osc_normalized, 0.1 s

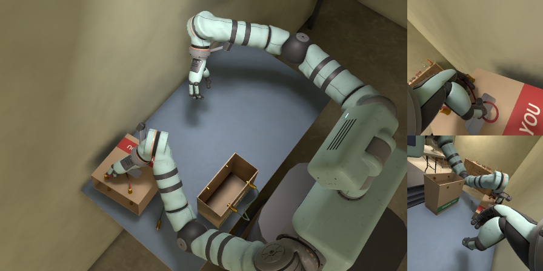R 539 -90 219, -34 -1 -94, -7 100 2, 32, tips 13 17 105, 17 62 105, 3 62 105. L 609 249 124, 24 4 -97, -32 -94 -12, 14, tips 14 -22 91, 14 -60 92, 5 -37 63. Base. Camera 172 406 1310, 23 -31 -92, -80 -60 0

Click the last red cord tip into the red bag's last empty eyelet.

[0.000, 0.000, 0.000, 0.000, 0.000, 0.000, 0.21, 0.000, 0.000, 0.000, 0.000, 0.000, 0.000, 0.000, 0.000, 0.000, 0.000, -0.013, 0.006, 0.000, 0.000, -0.028, 0.19, -0.007, 0.028, 0.005, -0.007, -0.047, 0.011, 0.000, 0.000, 0.000, 0.000, 0.000, 0.000]
